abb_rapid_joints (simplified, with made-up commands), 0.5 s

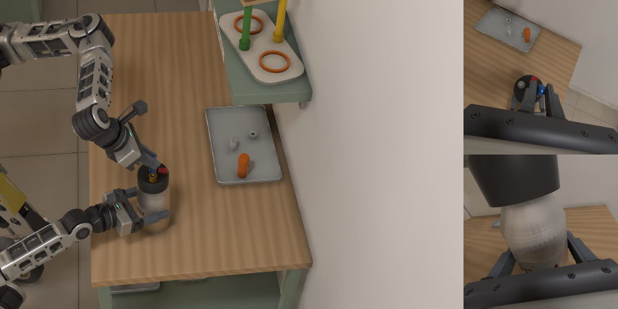R joints 38 19 -56 92 -147 20 8, 544 82 78, 62 77 -17, 78 -63 0, 81. L joints 114 5 -100 74 -101 101 105, 549 57 265, 46 41 -79, 67 -74 0, 16. Torso joints 326. Camera 998 -906 1475, -18 64 -74, 94 34 7
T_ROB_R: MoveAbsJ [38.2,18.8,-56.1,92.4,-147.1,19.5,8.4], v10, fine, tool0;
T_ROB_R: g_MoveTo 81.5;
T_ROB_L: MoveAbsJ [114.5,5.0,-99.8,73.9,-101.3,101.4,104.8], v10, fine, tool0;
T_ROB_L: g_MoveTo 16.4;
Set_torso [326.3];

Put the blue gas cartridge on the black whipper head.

T_ROB_R: MoveAbsJ [38.3,18.8,-56.1,92.5,-147.0,19.9,8.5], v10, fine, tool0;
T_ROB_R: g_MoveTo 71.3;
T_ROB_L: MoveAbsJ [113.5,5.2,-100.3,74.9,-101.9,100.8,105.8], v30, fine, tool0;
T_ROB_L: g_MoveTo 10.3;
